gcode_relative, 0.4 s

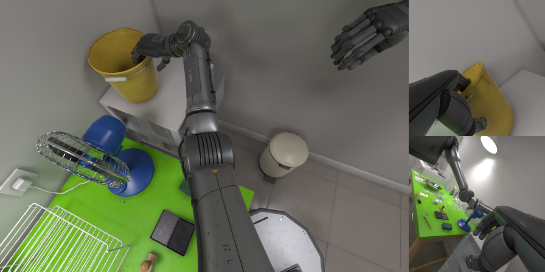R 550 -254 1151, 2 44 -90, 1 90 44, 44, tips 18 25 149, 25 86 149, 5 87 149, -15 87 144, -33 89 130. L 901 242 1037, 23 32 -92, -70 -60 -39, 41, tips 18 -29 148, 25 -91 149, 5 -84 149, -15 -83 144, -33 -85 130. Camera 323 241 1542, 40 -12 -91, -37 -93 -4

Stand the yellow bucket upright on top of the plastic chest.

T1 G91 G1 X0.0 Y0.1 Z0.0 A0.0 B0.0 C0.0 S43.8
T2 G91 G1 X-1.0 Y-1.4 Z14.6 A-1.0 B1.5 C0.0 S51.0
T2 M100 (thumb) -0.2 5.8 0.0
T2 M100 (index) 0.0 -2.3 0.0
T2 M100 (middle) 0.1 -4.9 0.0
T2 M100 (ring) 0.0 -4.9 0.0
T2 M100 (little) 0.1 -4.8 0.0
